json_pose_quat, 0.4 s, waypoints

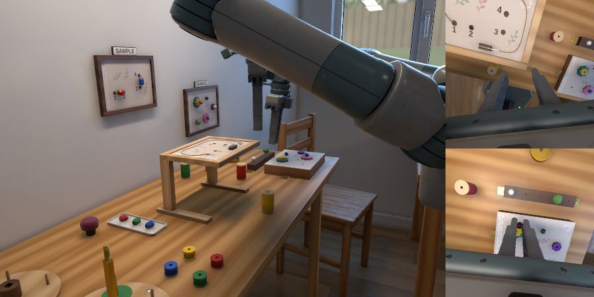R 640 -67 109, 11 4 -99, 28 -96 0, 12. L 523 159 213, 0 0 -100, 63 -77 0, 51. Base. Camera -62 858 380, 70 -67 -25, -70 -72 -3
{"right": {"position": [0.640, -0.067, 0.109], "rotation": [0.011, -0.988, -0.143, -0.059], "gripper": 0.012}, "left": {"position": [0.523, 0.159, 0.213], "rotation": [0.001, 0.942, 0.335, -0.001], "gripper": 0.051}, "base": [0.000, 0.000, 0.000]}

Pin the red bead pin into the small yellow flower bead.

{"right": {"position": [0.609, -0.077, 0.103], "rotation": [0.008, -0.988, -0.148, -0.052], "gripper": 0.000}, "left": {"position": [0.524, 0.158, 0.213], "rotation": [0.000, 0.942, 0.335, 0.000]}}
